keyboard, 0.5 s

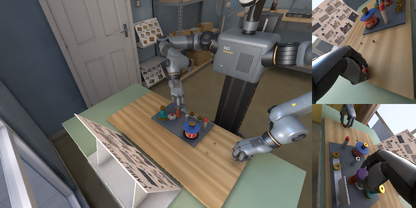R 90 552 657, -1 100 -1, 6 -1 -100, 32, tips 17 23 123, 26 71 124, 6 71 124, -14 42 56. L 336 633 377, 0 100 0, 100 0 -3, 14, tips 17 -31 123, 25 -63 124, 6 -61 124, -13 -40 67. Base. Camera 662, -4 64 77, 100 6 0

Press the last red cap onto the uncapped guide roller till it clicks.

R> f3 s1 x15 thumb 1 7 -3 index 0 -4 0 middle 0 -3 -1 L> d1 x14 thumb 2 -20 -8 index -1 10 -3 middle 0 9 -4 ring 0 0 -2
